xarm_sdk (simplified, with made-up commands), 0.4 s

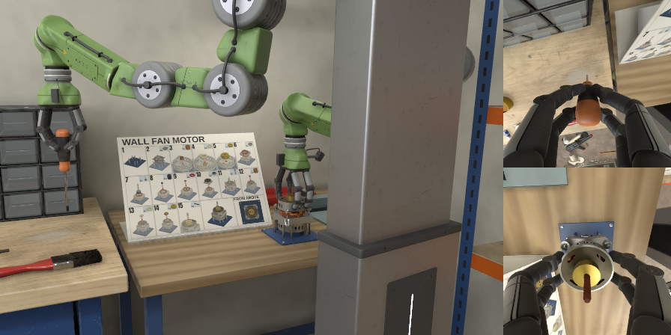R 292 -81 101, 0 1 -100, -99 15 0, 63, tips 19 -40 146, 18 39 146, -18 41 146, -18 -42 146. L 483 474 269, 0 0 -100, -38 -93 0, 7, tips 18 13 146, 18 -11 146, -18 -10 146, -18 12 146. Base. Camera -663 665 423, 83 -53 -19, -54 -84 1
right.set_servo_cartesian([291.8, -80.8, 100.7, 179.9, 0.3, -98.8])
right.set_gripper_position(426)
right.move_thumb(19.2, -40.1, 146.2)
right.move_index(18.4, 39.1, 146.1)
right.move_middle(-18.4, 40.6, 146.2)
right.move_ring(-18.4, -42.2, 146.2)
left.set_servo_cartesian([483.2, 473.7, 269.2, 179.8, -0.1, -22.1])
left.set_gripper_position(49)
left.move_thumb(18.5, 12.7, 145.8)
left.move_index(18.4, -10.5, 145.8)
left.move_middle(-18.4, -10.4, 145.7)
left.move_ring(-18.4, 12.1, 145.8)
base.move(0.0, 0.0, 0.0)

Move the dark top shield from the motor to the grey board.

right.set_servo_cartesian([291.6, -80.9, 108.5, 179.9, 0.3, -98.8])
right.set_gripper_position(326)
right.move_thumb(18.7, -11.6, 138.5)
right.move_index(18.4, -2.6, 132.2)
right.move_middle(-18.4, -2.2, 132.7)
right.move_ring(-18.4, 0.9, 133.3)
left.set_servo_cartesian([483.3, 473.7, 269.4, 179.8, -0.2, -22.1])
left.set_gripper_position(0)
left.move_thumb(17.0, 3.4, 141.7)
left.move_index(19.4, 6.5, 137.8)
left.move_middle(-17.4, 6.6, 137.6)
left.move_ring(-17.4, -8.9, 135.8)
base.move(-0.1, 0.0, 0.0)
